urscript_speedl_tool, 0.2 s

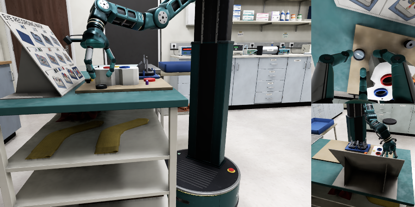R -218 88 778, 0 100 0, 17 0 98, 58, tips 0 -37 153, 32 19 153, -33 19 153. Base. Camera 1014, 0 26 97, 100 1 0

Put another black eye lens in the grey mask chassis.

speedl(in_tool([0.000, 0.000, 0.000, 0.00, 0.00, 0.00]), a=5)
rq_move(154)
set_thumb([0.000, 0.000, 0.000])
set_index([0.000, 0.000, 0.000])
set_middle([0.000, 0.000, 0.000])
set_base([0.000, 0.000, 0.00])
